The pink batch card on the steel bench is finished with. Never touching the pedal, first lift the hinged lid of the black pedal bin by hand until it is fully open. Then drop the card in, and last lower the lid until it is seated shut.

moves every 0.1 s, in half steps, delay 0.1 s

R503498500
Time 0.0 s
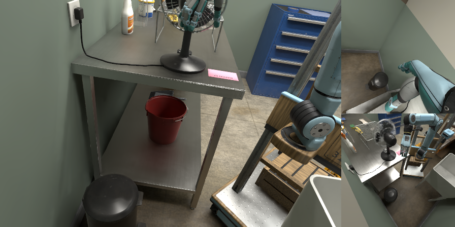C536 R532539423500600500422500437096t515488623i521606624m504606625r487607622l472604602e642506420

R500508494500502500500t500502500i500499500r500498500l500499501
R494524484503506500500t500508502i500496501m500498500r500496500l500497502
R486552470506512503500t500501500i500499500r500499500l500499500
R478582455508518503500t500505501i500496501m500499500r500497500l500498501
R471608448508522506500t500510502i500493502m500498501r500497500l500498501
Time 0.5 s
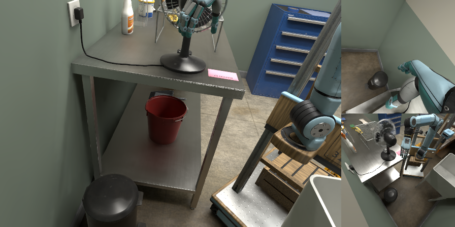C536 R530544420500600502419501441096t515492624i521603625m504605625r487604622l472601604e643506420

R468628445510526507500t500502500i500497500m500498500r500499500
R468640450509526510500t500501500i500498500m500496500r500497500l500499500
R471646453508526512500i500500499m500496499r500496500
R472650458507526513500t500502500i500497500m500496500r500495500l500499501
R475652464504526513500m500495500r500496500
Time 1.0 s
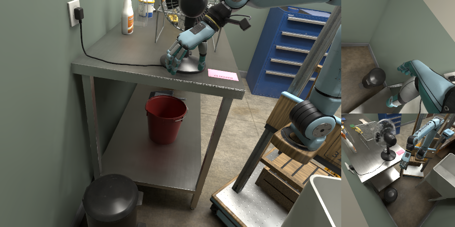C536 R523573410495600508410500457087t515496625i521598625m504600625r488599622l473595607e643506418

R477654469502524514500t500503500i500496500m500495500r500496500l499500500
R481656474501522516500t500503500m500495500l500499501
R484656477499520517500t500503500i500496500m500495500r500496500
R485658478498520518500t500504500i500498500m500498500r500495500l500497501
R490658480498520518500t500516500i500491500m500496500l500497501
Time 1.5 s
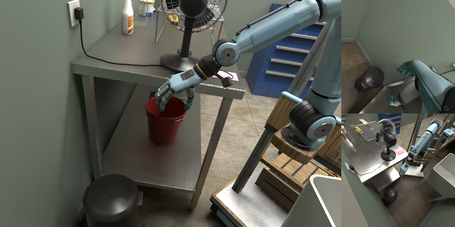C536 R517606403487599511404490472076t515501625i521592625m504593625r488593622l473594608e633507415

R494658481499518520500t500501500i500498500r500498500l500498501
R496658484498518521500t500500499i500497500m500495500r500497500l500499500
R499658487499518523500t500500499i500498500m500499500r500495500l499499500
R500658489498518524500t501515499i500491500m500496500l499498500
R503658489498516524500t500501500i500498500r500498500l500498500
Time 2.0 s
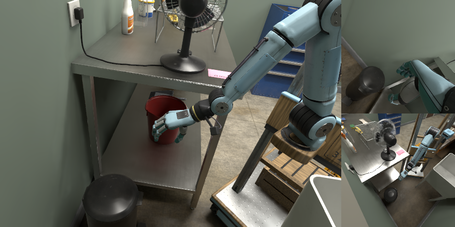C536 R515640400475596512404476486064t515508624i521586626m504588625r488586622l473588609e609515407

R503660492496514525500t499500500i500498500m500495500r500497500l500497500
R504660496495512527500t499498500m500499500r500499500l500499500
R504660499493510528500i500497500m500497500r500497500l500497500
R503660503490506531500t500501500i500499500m500499500r500497500l500497500
R497660506490504534500t501509500i500495500m500497500
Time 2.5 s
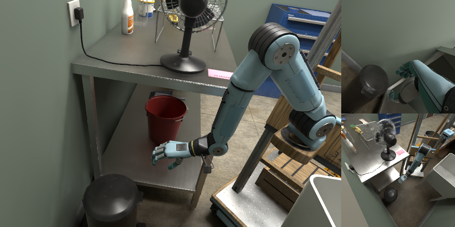C536 R515674398458590512409459496055t515513624i521581626m504584625r488583622l472584609e577541397

R494658508489502535500t500501500i500499500r500499500
R486646508489500535500t500503500i500498500r500499500
R477628508487498533500t500496500i500501500m500498500
R474600505489498529500
R477574502491498522500m500499500
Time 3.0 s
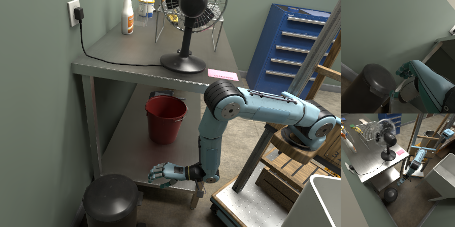C536 R511705399438578505422438501050t515515624i521579626m504581625r488581622l472583609e554584392

R484544501494498514500t500499500
hold
R496504501
hold
R501498501
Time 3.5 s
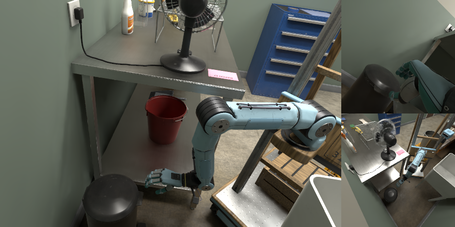C536 R508713400432573502427432503051t515514624i521580626m504580625r488581622l472583609e551601393

hold
hold
hold
R500496500
R500494500
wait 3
R496512498500500506500
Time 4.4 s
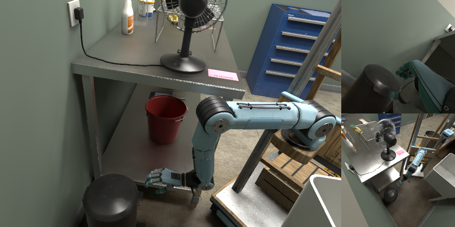C536 R508712400432573502427432503051t515514624i521580626m504580625r488581622l472583609e551600393

R489530500502500511500
R476558498502500520500
R468574497502502526500
R462582497500502527500
R459574497500502524500
